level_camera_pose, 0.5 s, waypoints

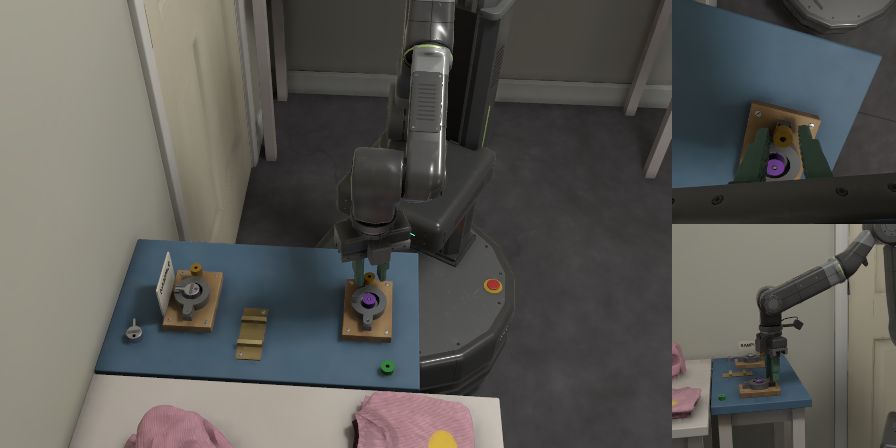R 58 962 801, 0 100 0, 96 0 27, 28. Base. Camera 1792, 0 72 69, 100 0 0
R514741450500600500596500527028 B500500500

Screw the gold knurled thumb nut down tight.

R514741450500600500520500598028
